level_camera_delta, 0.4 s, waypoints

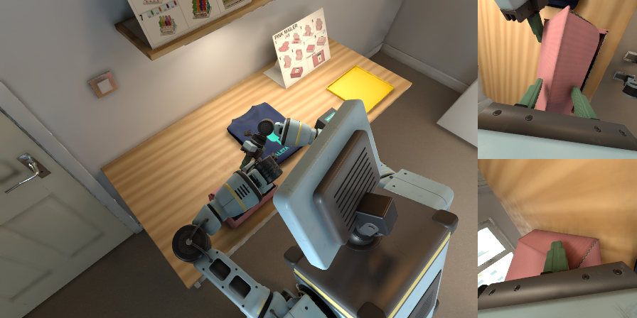R 18 1026 613, -48 68 -55, 59 72 38, 0. L 39 906 471, -24 93 27, 62 36 -70, 57. Base. Camera 1090, 0 84 54, 100 0 0

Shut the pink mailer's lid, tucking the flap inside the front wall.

R500500500500500500501 L509545490512500511499 B500500500
